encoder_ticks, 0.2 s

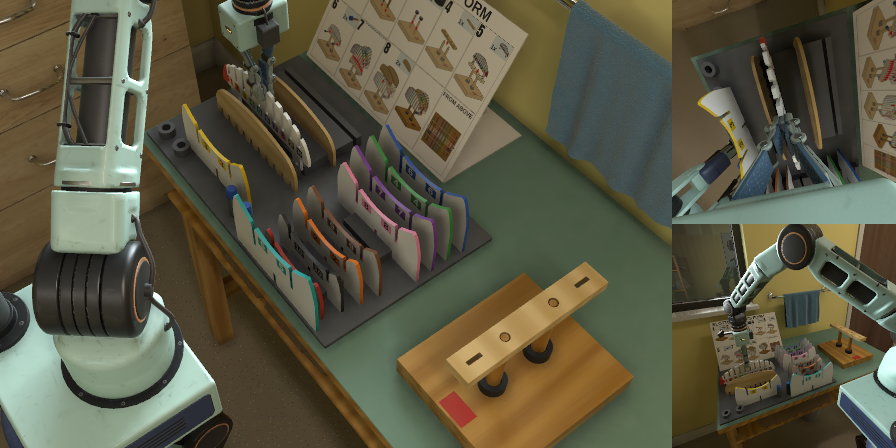R joints -50 49 -16 79 14 53 122, 483 379 142, 0 0 -100, 100 -2 0, 5. Torso joints 379. Base. Camera -65 -584 1195, 36 49 -80, 80 -60 -1
1480,2609,1869,2948,2212,2657,3433,5,379,0,0,2048

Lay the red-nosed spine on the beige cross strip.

1481,2565,1863,2953,2200,2696,3422,0,379,0,0,2048
